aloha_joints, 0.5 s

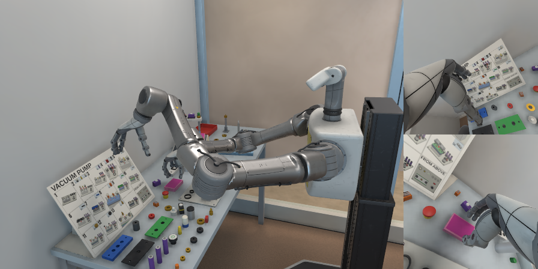R joints 61 19 -49 88 26 -95 67, 738 -14 840, -1 -1 -100, 99 -11 -1, 47, tips 13 19 134, 26 82 135, 7 82 135, -11 43 71. L joints 80 61 -45 93 69 -90 45, 743 302 1111, 0 0 -100, -100 0 0, 104, tips 9 10 133, 25 -112 135, 6 -113 135, -11 -113 131. Torso joints 595. Base. Camera 145 1240 1583, 31 -88 -36, -95 -31 -5
[1.398, 1.072, -0.790, 1.628, 1.204, -1.567, 0.782, 1.00, 0.009, 0.010, 0.133, 0.025, -0.112, 0.135, 0.006, -0.113, 0.135, -0.011, -0.113, 0.131, 1.065, 0.330, -0.864, 1.541, 0.448, -1.654, 1.166, 0.45, 0.013, 0.019, 0.134, 0.026, 0.082, 0.135, 0.007, 0.082, 0.135, -0.011, 0.043, 0.071, 0.595, 0.000, 0.000, 0.000]

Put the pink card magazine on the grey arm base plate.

[1.399, 1.071, -0.790, 1.625, 1.205, -1.567, 0.780, 1.00, 0.009, 0.010, 0.133, 0.025, -0.112, 0.135, 0.006, -0.113, 0.135, -0.011, -0.113, 0.131, 1.064, 0.317, -0.869, 1.515, 0.439, -1.623, 1.164, 0.45, 0.013, 0.019, 0.134, 0.026, 0.083, 0.135, 0.007, 0.082, 0.135, -0.011, 0.043, 0.071, 0.595, 0.000, 0.000, 0.000]
